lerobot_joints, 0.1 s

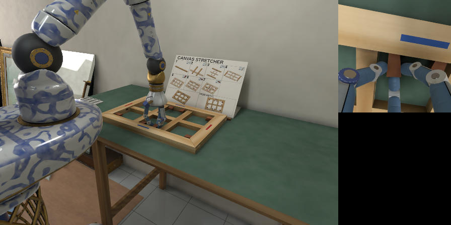R joints 19 39 2 122 -8 20 -81, 422 -125 28, 0 -2 -100, 33 94 -2, 17, tips 0 -20 148, 14 10 148, -10 5 148. Torso joints 589. Base. Camera -218 -581 404, 79 49 -38, 54 -84 3
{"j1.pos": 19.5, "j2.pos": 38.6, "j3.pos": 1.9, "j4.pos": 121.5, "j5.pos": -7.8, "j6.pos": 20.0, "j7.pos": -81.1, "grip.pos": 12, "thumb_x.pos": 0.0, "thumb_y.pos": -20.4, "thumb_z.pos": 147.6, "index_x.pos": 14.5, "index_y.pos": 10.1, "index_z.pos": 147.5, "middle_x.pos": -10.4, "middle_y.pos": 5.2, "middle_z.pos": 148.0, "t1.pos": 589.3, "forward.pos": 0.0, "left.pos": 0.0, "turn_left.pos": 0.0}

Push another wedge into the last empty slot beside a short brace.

{"j1.pos": 19.4, "j2.pos": 38.6, "j3.pos": 1.9, "j4.pos": 121.6, "j5.pos": -7.8, "j6.pos": 19.9, "j7.pos": -81.1, "grip.pos": 1, "thumb_x.pos": 0.0, "thumb_y.pos": -17.8, "thumb_z.pos": 146.9, "index_x.pos": 12.4, "index_y.pos": 7.8, "index_z.pos": 146.3, "middle_x.pos": -8.9, "middle_y.pos": 4.4, "middle_z.pos": 147.4, "t1.pos": 589.3, "forward.pos": 0.0, "left.pos": 0.0, "turn_left.pos": 0.0}
